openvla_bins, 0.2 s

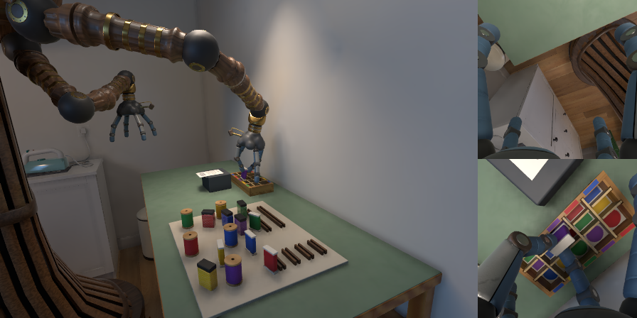R 31 45 1148, -20 93 32, 91 6 40, 10, tips 0 -14 179, 124 0 173, 0 16 179, -124 0 173. L -541 -121 1284, 5 97 24, 70 13 -70, 195, tips 0 110 179, 110 0 179, 0 -110 179, -110 0 179. Base. Camera 409, -5 -97 -24

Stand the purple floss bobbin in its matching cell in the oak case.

127 131 129 128 129 122 0 128 128 128 128 128 128 128 128 128 128 128 128 128 128 128 128 128 128 255 128 128 128 128 128 128 128 128 128 128 128 128 128 128 128
